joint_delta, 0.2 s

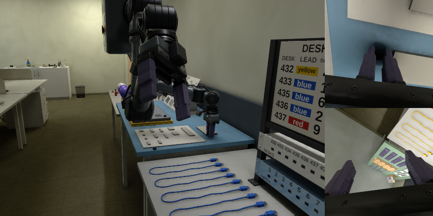R joints -6 6 94 134 4 -98 -44, -13 -706 389, -10 -67 -74, 75 43 -49, 94. L joints 14 -7 -27 68 -5 -84 33, 463 26 20, 0 1 -100, -1 100 1, 17. Torso joints 624. Base. Camera -135 -1106 490, 26 93 -25, 96 -27 1

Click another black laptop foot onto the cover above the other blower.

R500499500500500500500500 L462523531598485445482495
